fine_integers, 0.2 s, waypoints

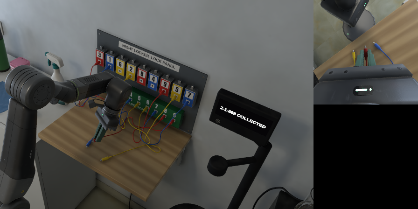R 398 -222 933, -33 29 -90, 80 60 -10, 11. Base. Camera -433 -445 1858, 76 1 -65, 12 -99 12
39829,-22166,93277,-12300,-23932,-1543,1052,0,0,0

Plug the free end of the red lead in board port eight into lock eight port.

42091,-23454,97552,-17798,-22125,-586,0,4,-1,0
